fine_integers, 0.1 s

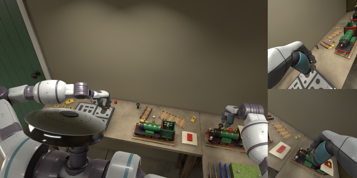R 600 -681 255, 0 0 -100, 100 1 0, 13, tips 22 41 153, 34 75 155, 9 74 154. L 623 85 201, 2 -11 -99, -88 47 -7, 2, tips 22 -47 153, 34 -69 155, 9 -69 154. Base. Camera -212 -284 1115, 75 15 -64, 21 -98 1
59984,-68145,25502,-22097,-22328,66,1277,2151,4134,15282,3391,7463,15468,926,7439,15448,62314,8513,20140,15851,-26643,1664,158,2170,-4694,15274,3358,-6863,15464,922,-6921,15404,0,0,0

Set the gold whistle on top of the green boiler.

60010,-68142,25639,-22108,-22338,29,1276,2079,4097,15289,3387,7417,15470,925,7443,15444,61048,1804,20242,14140,-27450,1723,0,2229,-5500,15038,3292,-6545,15317,878,-6623,15296,0,-3,0
